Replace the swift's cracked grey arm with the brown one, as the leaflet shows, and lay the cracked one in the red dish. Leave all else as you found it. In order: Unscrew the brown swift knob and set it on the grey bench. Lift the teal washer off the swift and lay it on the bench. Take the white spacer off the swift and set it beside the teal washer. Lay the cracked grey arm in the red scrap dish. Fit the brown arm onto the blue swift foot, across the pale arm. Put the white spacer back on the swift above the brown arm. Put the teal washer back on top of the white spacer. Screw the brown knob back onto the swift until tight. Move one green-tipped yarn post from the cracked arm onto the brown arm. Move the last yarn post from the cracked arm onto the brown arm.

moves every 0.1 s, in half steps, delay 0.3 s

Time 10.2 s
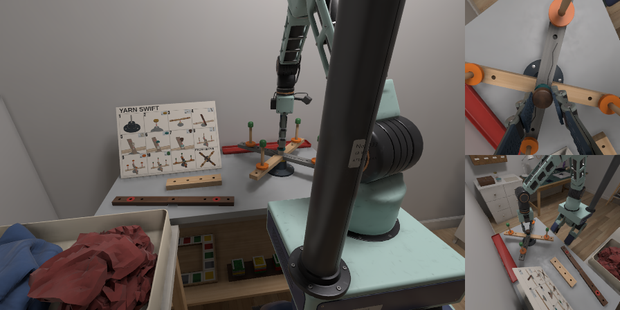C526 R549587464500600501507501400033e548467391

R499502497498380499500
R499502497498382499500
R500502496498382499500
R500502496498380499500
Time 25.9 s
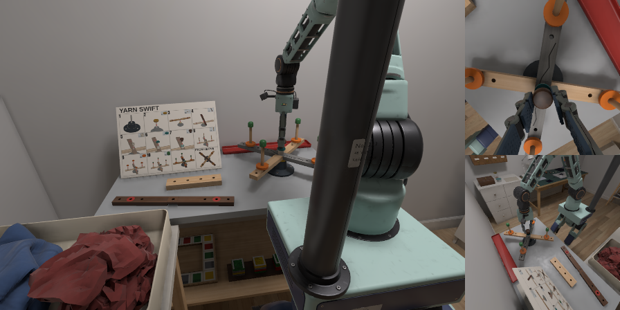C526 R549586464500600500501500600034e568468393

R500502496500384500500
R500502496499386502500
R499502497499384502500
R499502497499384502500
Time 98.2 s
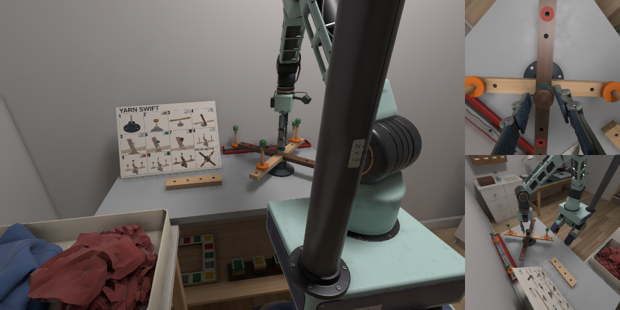C526 R549586464500600500486500401045e543468391

R500500500500386500500
R500500500500386500500
R501500498500384500500
R500500500500386500500
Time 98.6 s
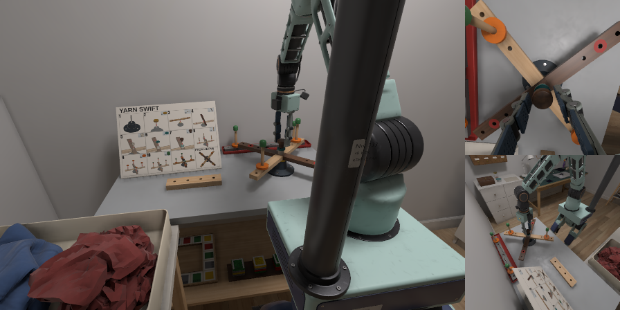C526 R549586464500600500567500426045e549467391

R498500499498388499500
R498500499498384499500
R500502500499384502500
R500500500499384502500
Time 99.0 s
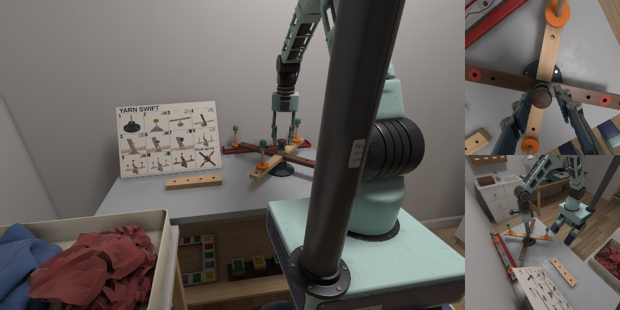C526 R549586464500600500600500503045e555467392

R500500500500384500500
R500500500500386500500
R500502500500384500500
R500500500500384500500
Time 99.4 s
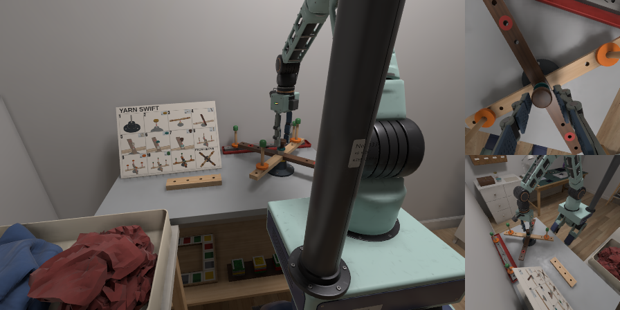C526 R549586464500600500562500578045e561467393

R500500500500386500500
R500500500499388502500
R500500500499386502500
R500500500502384501500
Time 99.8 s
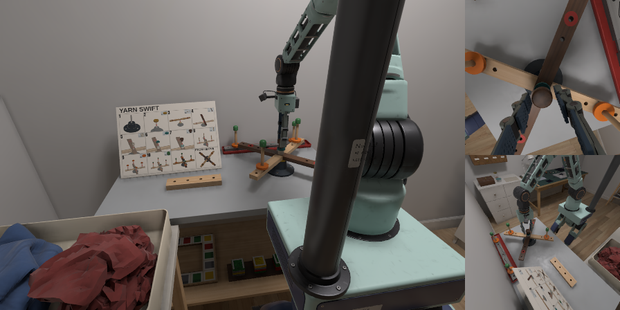C526 R549586464501600500480500598045e567468394

R500500500502386501500
R500500500500386500500
R500500500500386500500
R498500499500394500481
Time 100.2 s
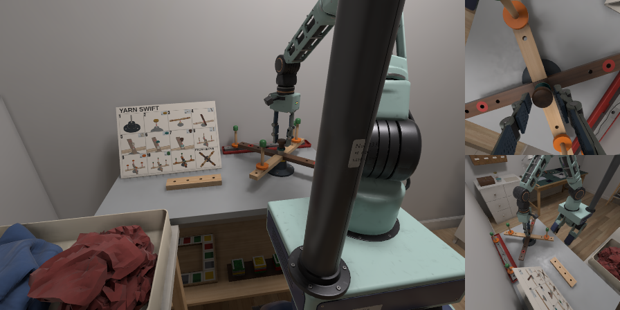C526 R549586464500600500412500547045e574469394

R500500500500436500500
R500500500500486500500
R500502500500546500500
R500502500500590500500
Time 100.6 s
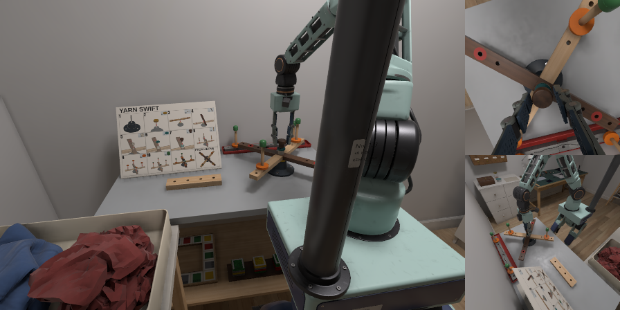C526 R549586464500600500402500479035e580471396

R500502500500610500500
R500502500500616500490
R500502500500614500500
R500502500500614500500
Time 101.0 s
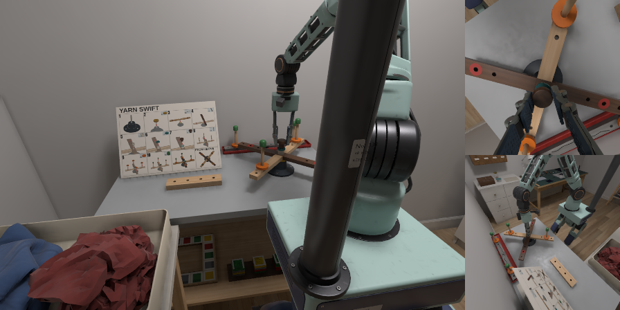C526 R549586464500600500406500533034e575469395

R500502500498616499500
R502502501498616499500
R502502501500616500500
R502502501500616500500
